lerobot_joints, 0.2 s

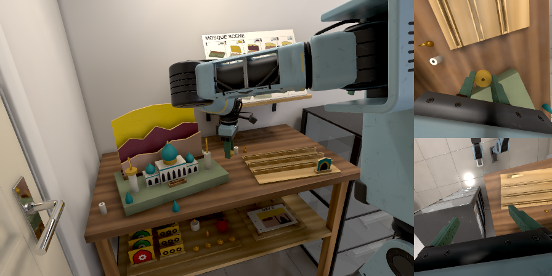R joints 100 38 -82 125 -86 97 -93, 341 -132 279, 0 0 -100, 0 100 0, 110. L joints 86 57 -99 98 -102 70 -82, 443 342 72, 0 1 -100, -82 57 0, 34. Torso joints 505. Base. Camera -337 633 513, 88 -23 -41, -28 -96 -5
{"right_j1.pos": 100.2, "right_j2.pos": 38.2, "right_j3.pos": -81.8, "right_j4.pos": 125.1, "right_j5.pos": -85.7, "right_j6.pos": 96.7, "right_j7.pos": -92.8, "right_grip.pos": 100, "left_j1.pos": 85.7, "left_j2.pos": 57.2, "left_j3.pos": -98.6, "left_j4.pos": 97.7, "left_j5.pos": -101.9, "left_j6.pos": 70.3, "left_j7.pos": -81.6, "left_grip.pos": 31, "t1.pos": 504.8, "forward.pos": 0.0, "left.pos": 0.0, "turn_left.pos": 0.0}

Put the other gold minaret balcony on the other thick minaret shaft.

{"right_j1.pos": 100.2, "right_j2.pos": 38.2, "right_j3.pos": -81.8, "right_j4.pos": 125.1, "right_j5.pos": -85.8, "right_j6.pos": 96.7, "right_j7.pos": -92.9, "right_grip.pos": 100, "left_j1.pos": 90.1, "left_j2.pos": 61.7, "left_j3.pos": -96.0, "left_j4.pos": 101.5, "left_j5.pos": -98.2, "left_j6.pos": 76.2, "left_j7.pos": -83.8, "left_grip.pos": 0, "t1.pos": 504.8, "forward.pos": 0.0, "left.pos": 0.1, "turn_left.pos": 0.0}
